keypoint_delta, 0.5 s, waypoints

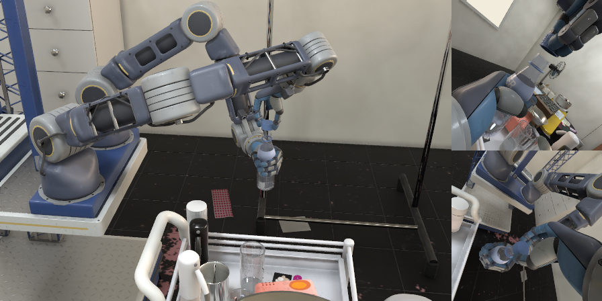R 100 526 1109, 0 100 0, -77 0 64, 23, tips 12 21 104, 20 56 105, 5 56 105, -8 36 47. L 87 622 1072, -37 1 -93, -93 3 37, 0, tips 15 -33 99, 17 -43 100, 4 -35 101, -9 -42 99. Camera 913, 0 48 88, 100 0 0

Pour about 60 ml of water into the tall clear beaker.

R500500500489500509512500490t502519494i498489496m500492497r500500500 L501496500499501500499501500t506462474i500515492m501510494r500501500
